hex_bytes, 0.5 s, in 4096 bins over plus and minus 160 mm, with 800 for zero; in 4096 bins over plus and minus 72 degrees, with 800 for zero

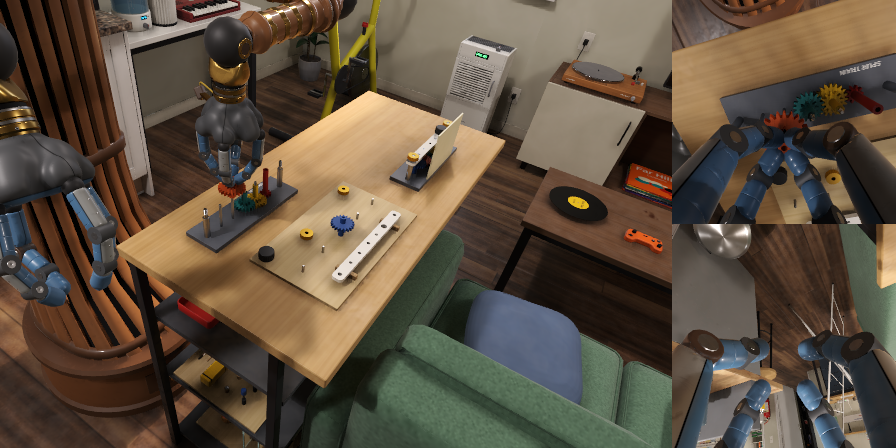R -271 455 397, 38 82 -43, 85 -49 -19, 49, tips 0 -35 179, 34 0 179, 0 34 179, -34 0 179. L -158 573 820, -1 100 1, 4 -1 100, 7, tips 0 14 178, 14 0 179, 0 -13 178, -13 0 178. Camera 703, 7 64 77, 99 -11 0

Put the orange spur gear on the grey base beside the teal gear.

800800800800800800BFD8008008008008008008008008008008008007FF7FB9257FE80280EFFF800800800800800800800800800800800800
